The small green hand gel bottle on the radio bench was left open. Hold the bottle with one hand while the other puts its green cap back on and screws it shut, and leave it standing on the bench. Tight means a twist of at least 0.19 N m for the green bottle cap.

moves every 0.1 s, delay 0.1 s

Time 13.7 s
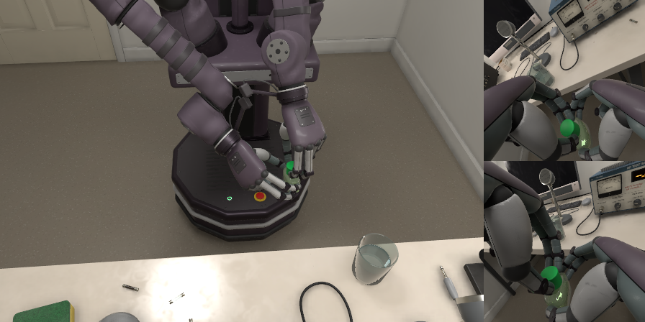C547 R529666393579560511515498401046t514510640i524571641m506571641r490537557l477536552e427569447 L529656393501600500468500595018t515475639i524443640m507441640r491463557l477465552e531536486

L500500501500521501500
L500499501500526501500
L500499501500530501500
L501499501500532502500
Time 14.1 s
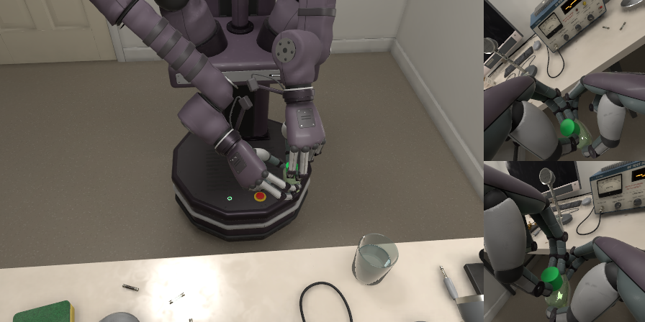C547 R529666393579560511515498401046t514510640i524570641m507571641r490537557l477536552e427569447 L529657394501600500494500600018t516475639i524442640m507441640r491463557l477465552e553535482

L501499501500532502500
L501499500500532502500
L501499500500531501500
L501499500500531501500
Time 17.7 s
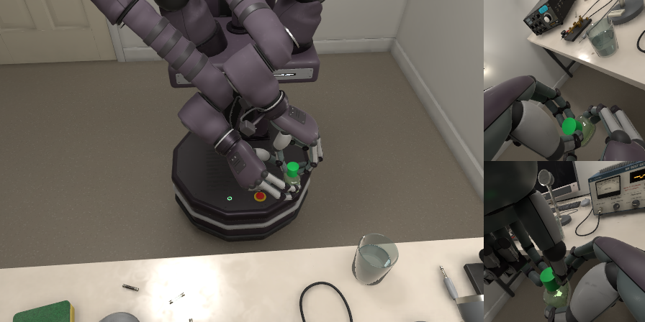C547 R529666392580560510514498401046t516509640i524570641m506570641r490537557l477536552e427569447 L530657394500600501403500523016t524474639i524441640m506444640r491463557l477465552e482573487

hold
Lt483473490
hold
hold
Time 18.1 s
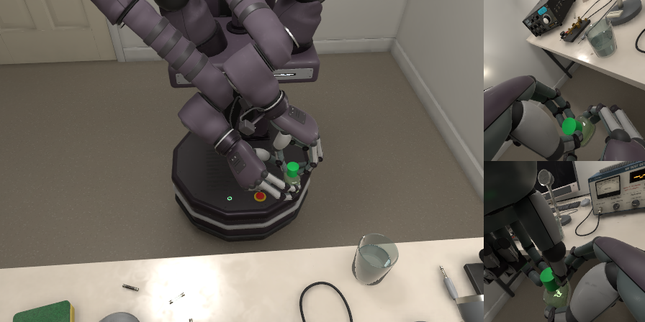C547 R529666392580560510514498401046t516509640i524570641m506570641r490537557l477536552e428569447 L530657394500600501403500523017t523474639i524440640m506444640r491463557l477465552e482573487

hold
hold
L499500499t493483495i498509497m500508496e498502501
L499499499t497496499i500502499m500502499e496506501
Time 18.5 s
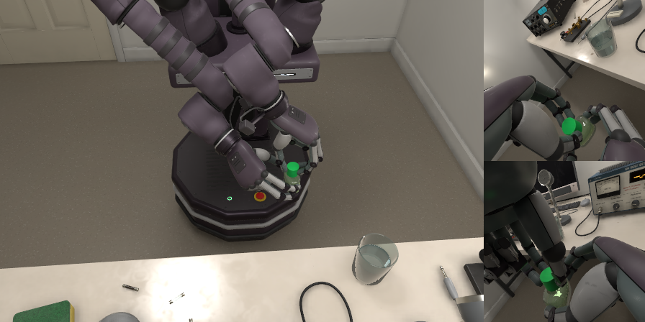C547 R529666392580560510514498401046t517509640i524570641m506570641r490537557l477536552e428569447 L530657394500600501403500523017t522474639i524440640m506444640r491463557l477465552e482573487

Lt500502500i500499500m500498500e495507502
L499497498t498504500i500497500m500496500e495508502
L501489499t496507500i500494500m500492500r500501501l500501501e495507503
R500499500 L504480500t493510500i500491500m501487501r500502506l501502505e495505505
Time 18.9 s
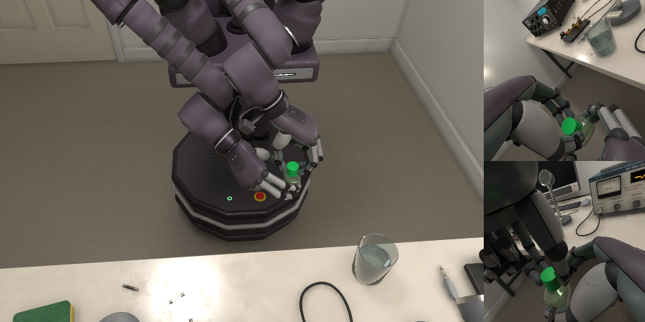C547 R529665392580560511515498401046t516509640i524570641m507570641r490537557l477536552e427569447 L530656393500600501403500524025t523478639i524436641m505439640r491463558l477465552e480575488

R495499492500501500500 L512471504499501500500t494507501i500495500r500504508l501503507e499496506
R489498483500503500500 L521466508m501496501r500503508l501502507e504487506
R483497474500506500500 L534465512t498500500r500502506l500501505e509480505
R479495467500509500500 L544467516t498499500r500501504e507486502
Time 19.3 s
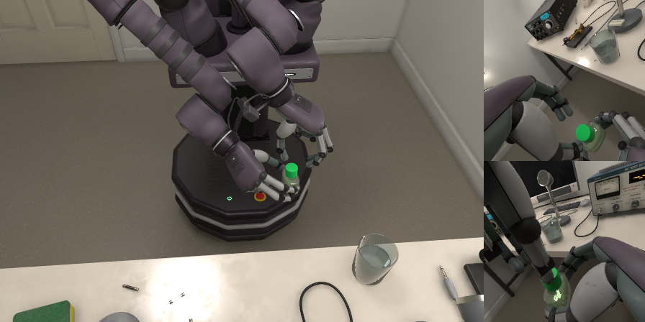C547 R527665389580559509513498401046t516509640i525570641m507571641r490537557l477536552e426570447 L534646395500600500403500525039t517485640i524431641m506430641r491467566l478468560e480572491

R475494460500511500500 L552473519r500500503l500500502e508486500
R472493455500513500500 L554478520t499500500e511484498
R468493450500514500500 L553484519e516480496
R468493449499515500500 L549488518e517480495
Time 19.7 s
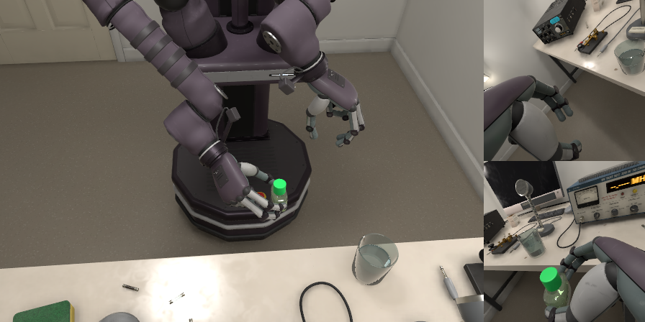C547 R518664374581559499500498400046t516509640i525570641m507571641r490537557l477536552e426569447 L552637401500600500403500525038t515484640i524431641m506431641r491468570l478468562e484566491

R468495450499515501500 L541492515e515484495
R470498453499515501500 L531494512
R474504458500515500500 L519496508
R478509465500514500500
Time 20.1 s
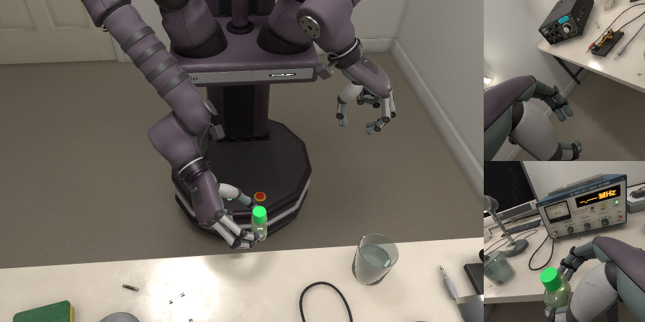C547 R506662355579560485482498402046t515509640i525570641m507571641r490537557l477536552e429570445 L565635405500600500403500525038t515485640i524431641m506431641r491468570l478468562e489561490

R484514474500510500500
R489516482499506501500
R493516490 L500500501
R497512496
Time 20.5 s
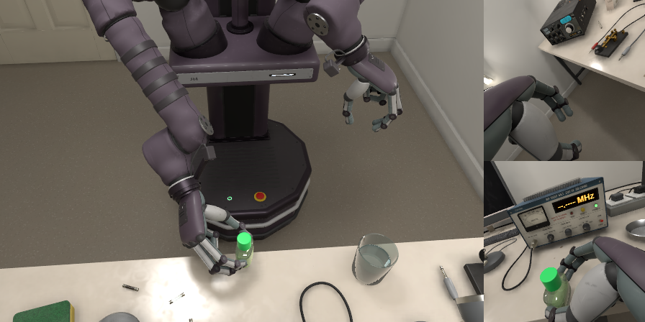C547 R500668345577560476472498404046t515509640i525570641m507571641r490537557l477536552e432575442 L566634406500600500403500525038t515485640i524431641m506431641r491468570l478468562e489561490

R499507499500501500500
hold
hold
hold
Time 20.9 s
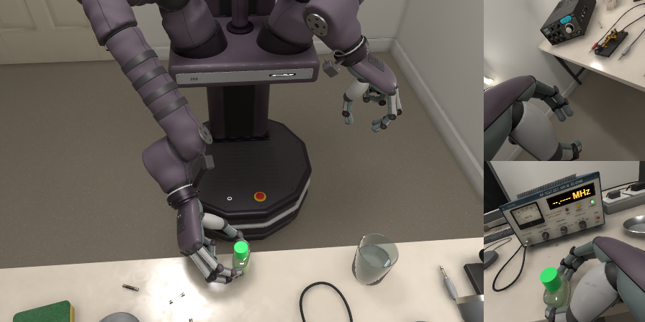C547 R500670345576559475471498404046t515509640i525570641m507571641r490537557l477536552e432576441 L566634406500600500403500525038t515485640i524431641m506431641r491468570l478468562e489561490

hold
hold
hold
hold
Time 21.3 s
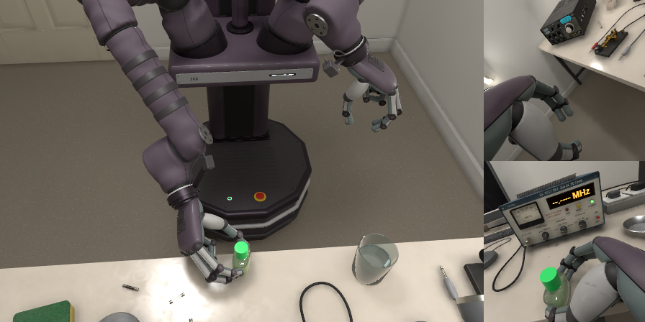C547 R500670345576560475471498404046t516509640i525570641m507571641r490537557l477536552e432576441 L566634406500600500403500525038t515485640i524431641m506431641r491468570l478468562e489561490

Ri497482495
Rt501525496i498489497m499489496r501498503l501499502
Rt500506500i499503499m499503499r501498506l501497506
Rt499492500i500513500m500512500r501496509l501498507
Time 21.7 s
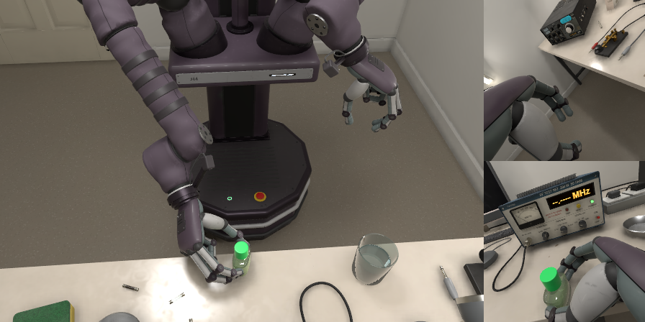C547 R500670345576560475471498404047t516509640i524571641m506571641r491536559l477535553e432576441 L566634406500600500403500525038t515485640i524431641m506431641r491468570l478468562e489561490

Rt499490500i500513500m500513500r500499507l500499506
Rt499489499i500511499m500511499r500499506l500499505
Rt500496499i500503499m500504499r500499504
hold
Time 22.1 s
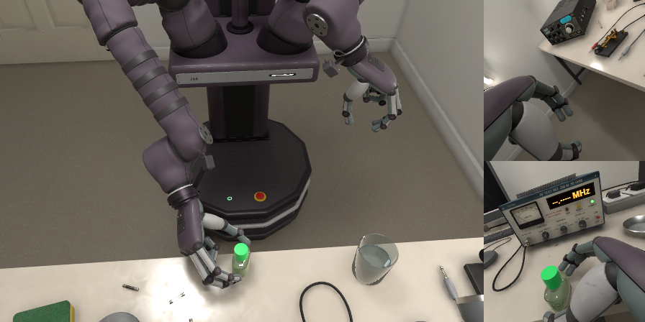C547 R500670345576560475471498404071t515499640i524585640m506585640r491533568l478532561e432576441 L566634406500600500403500525038t515485640i524431641m506431641r491468570l478468562e489561490

R499498501m500499500
R492492504i500499501
R483485506
R472474510
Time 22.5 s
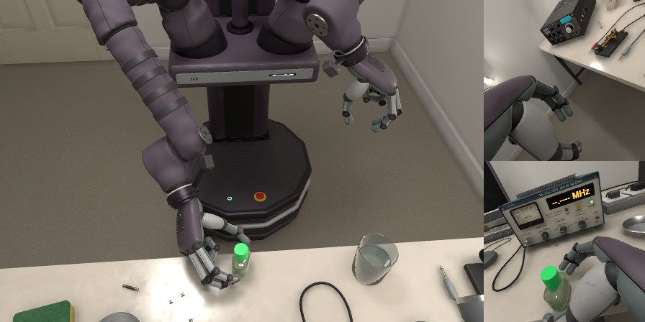C547 R499669345576560475471498404070t515500639i524584641m506585640r491532570l478532562e430574443 L566634406500600500403500525038t515485640i524431641m506431641r491468570l478468562e489561490

R465466512
R462461513
R464460512
R470465510
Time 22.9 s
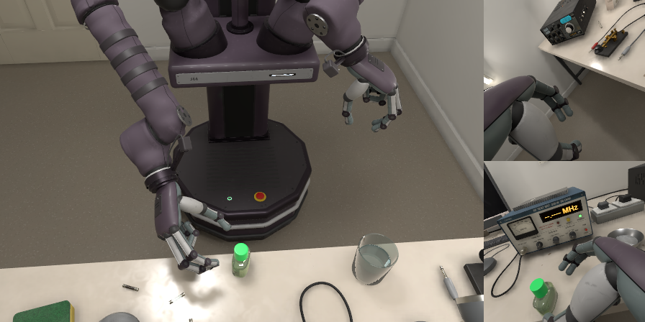C547 R487658349576560475470498405069t515499639i524584641m506585640r491532570l478532562e421566452 L566634406500600500403500525038t515485640i524431641m506431641r491468570l478468562e489561490

R477472508
R487482505
hold
R500497502
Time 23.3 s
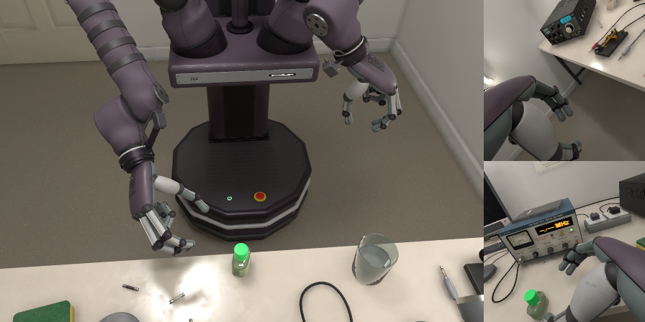C547 R479649352576560475471498404069t515500639i524584641m506585640r491532570l478532562e416561457 L566634406500600500403500525038t515485640i524431641m506431641r491468570l478468562e489561490

hold
hold
hold
hold
